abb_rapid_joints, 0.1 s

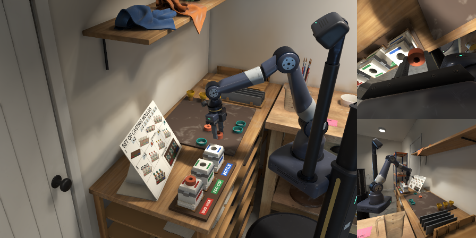R joints -56 34 76 5 79 37, 298 385 164, -16 -7 -99, 30 -95 2, 41. Torso joints 511. Base. Camera -743 1324 1050, 72 -49 -50, -57 -82 -1
MoveAbsJ [-55.6,33.5,76.1,5.4,78.6,36.6], vmax, fine, tool0;
g_MoveTo 41.1;
Set_torso [511.0];
Set_base [0.0,0.0,0.0];

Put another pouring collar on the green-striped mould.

MoveAbsJ [-62.0,38.0,67.4,6.0,82.6,38.3], vmax, fine, tool0;
g_MoveTo 31.4;
